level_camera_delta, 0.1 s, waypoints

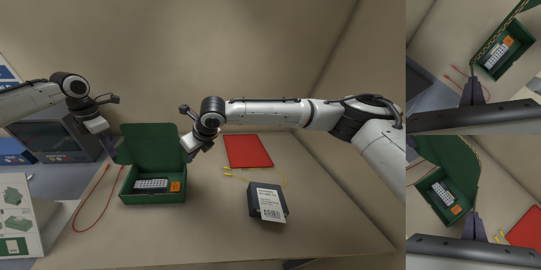R -45 397 367, -27 91 30, 73 -1 68, 2. L -347 377 362, -1 100 2, 78 2 -63, 2. Base. Camera 573, 0 62 78, 100 0 0

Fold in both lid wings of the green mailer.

R492501492501516501502 L507500493502483499502 B500500500
